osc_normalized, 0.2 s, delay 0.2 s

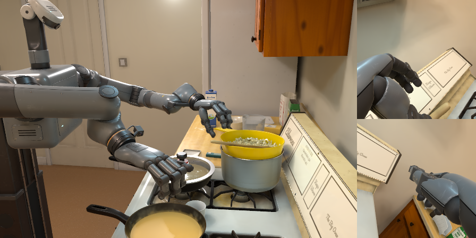R 504 -468 1165, 32 -26 -91, 71 -58 41, 0, tips 66 95 79, 27 81 104, 6 85 110, -16 79 105. L 652 -60 1181, 33 -54 -78, -58 53 -62, 49, tips 17 -14 124, 27 -80 125, 6 -79 125, -13 -40 67. Base. Camera 568 -1065 1507, -5 96 -28, 100 4 -3

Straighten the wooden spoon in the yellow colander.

[0.000, 0.000, 0.000, 0.000, 0.000, 0.000, 1.00, 0.000, 0.000, 0.000, 0.000, 0.000, 0.000, 0.000, 0.000, 0.000, 0.000, 0.000, 0.000, 0.014, -0.028, -0.104, 0.000, 0.000, 0.000, 0.31, 0.000, -0.024, 0.000, -0.009, 0.032, 0.000, 0.000, 0.027, 0.000, 0.000, 0.000, 0.000, 0.000, 0.000, 0.000]
